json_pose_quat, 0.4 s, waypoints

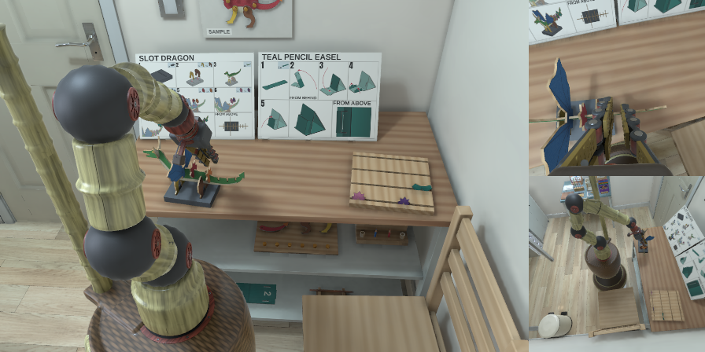R 396 194 902, 48 11 -87, 32 -95 5, 12. Base. Camera -314 -550 1691, 60 47 -65, 59 -81 -4
{"arm": {"position": [0.396, 0.194, 0.902], "rotation": [0.016, -0.954, -0.161, -0.252], "gripper": 0.012}, "base": [0.000, 0.000, 0.000]}

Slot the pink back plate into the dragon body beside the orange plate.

{"arm": {"position": [0.460, 0.089, 0.907], "rotation": [-0.028, -0.980, 0.046, -0.190], "gripper": 0.028}}
